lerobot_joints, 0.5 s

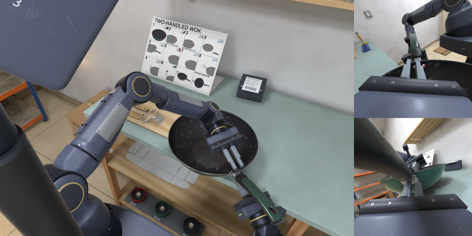R joints 74 81 43 115 61 47 7, 442 -137 65, 59 76 28, 81 -57 -15, 7. L joints -2 76 19 62 33 83 42, 458 -120 96, -61 -77 -20, -72 64 -27, 13. Torso joints 526. Base. Camera -65 -205 746, 64 38 -67, 52 -86 0
{"right_j1.pos": 74.2, "right_j2.pos": 81.0, "right_j3.pos": 42.7, "right_j4.pos": 115.2, "right_j5.pos": 61.1, "right_j6.pos": 47.2, "right_j7.pos": 7.1, "right_grip.pos": 6, "left_j1.pos": -2.2, "left_j2.pos": 75.5, "left_j3.pos": 19.2, "left_j4.pos": 61.7, "left_j5.pos": 33.1, "left_j6.pos": 83.1, "left_j7.pos": 42.0, "left_grip.pos": 11, "t1.pos": 525.6, "forward.pos": 0.0, "left.pos": 0.0, "turn_left.pos": 0.0}

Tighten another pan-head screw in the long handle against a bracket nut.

{"right_j1.pos": 74.5, "right_j2.pos": 80.6, "right_j3.pos": 42.9, "right_j4.pos": 115.8, "right_j5.pos": 61.5, "right_j6.pos": 46.7, "right_j7.pos": 6.7, "right_grip.pos": 4, "left_j1.pos": -5.4, "left_j2.pos": 71.0, "left_j3.pos": 9.4, "left_j4.pos": 68.8, "left_j5.pos": 43.6, "left_j6.pos": 77.5, "left_j7.pos": 85.8, "left_grip.pos": 12, "t1.pos": 525.6, "forward.pos": 0.0, "left.pos": 0.1, "turn_left.pos": 0.0}
